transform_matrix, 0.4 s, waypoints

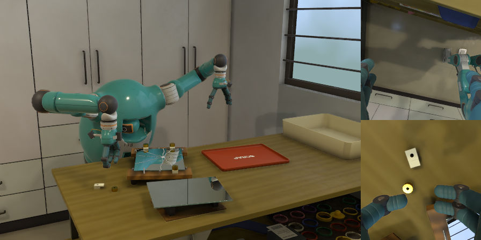R 534 -353 88, 0 -1 -100, -68 73 -1, 34, tips 0 -26 130, 12 25 131, -12 25 130. L 270 450 171, -1 0 -100, 0 -100 0, 126, tips 0 75 145, 12 -74 147, -12 -74 147. Base. Camera 1816 -1011 640, -76 59 -26, 61 79 0
right matrix: -0.734 -0.679 0.005 0.534 -0.679 0.734 -0.008 -0.353 0.002 -0.009 -1.000 0.088; gripper: 0.034; thumb: 0.000 -0.026 0.130; index: 0.012 0.025 0.131; middle: -0.012 0.025 0.130
left matrix: 1.000 0.000 -0.008 0.270 0.000 -1.000 0.003 0.450 -0.008 -0.003 -1.000 0.171; gripper: 0.126; thumb: 0.000 0.075 0.145; index: 0.012 -0.074 0.147; middle: -0.012 -0.074 0.147
base: 0.000 0.000 0.000

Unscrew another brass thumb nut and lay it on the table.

right matrix: -0.968 -0.251 0.004 0.585 -0.251 0.968 -0.010 -0.265 -0.002 -0.011 -1.000 0.088; thumb: 0.000 -0.026 0.129; index: 0.012 0.025 0.130
left matrix: 1.000 0.000 -0.008 0.270 0.000 -1.000 0.002 0.450 -0.008 -0.002 -1.000 0.171
